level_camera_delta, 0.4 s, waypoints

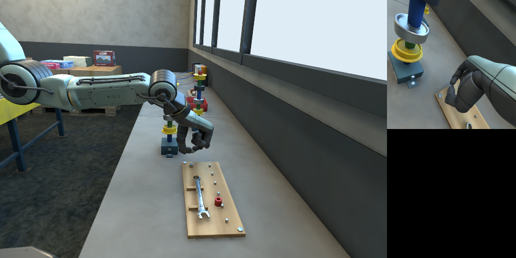R 14 347 705, 0 100 0, 80 0 60, 1, tips 22 41 128, 25 68 131, 8 54 76, -13 51 67. Camera 394, 2 35 94, 100 -5 0

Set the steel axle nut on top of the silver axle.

R473351544505484504499t501504499i501495498m500499500r500499501
